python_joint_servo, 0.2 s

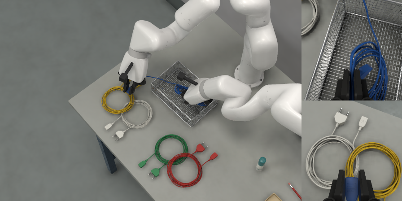R joints -21 9 -2 130 59 35 -105, 553 -474 126, 48 32 -82, 55 -83 0, 17. L joints 77 44 -12 92 17 10 -6, 364 -344 98, 27 -51 -82, -88 -48 1, 5. Camera 889 448 1880, -19 -42 -89, -87 49 -4
right.servo_j([-0.372, 0.159, -0.042, 2.274, 1.026, 0.606, -1.837])
right.gripper.move(0.017)
left.servo_j([1.347, 0.773, -0.213, 1.597, 0.303, 0.180, -0.107])
left.gripper.move(0.005)

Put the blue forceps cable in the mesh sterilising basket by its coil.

right.gripper.move(0.000)
left.servo_j([1.382, 0.790, -0.278, 1.589, 0.321, 0.246, -0.057])
left.gripper.move(0.000)
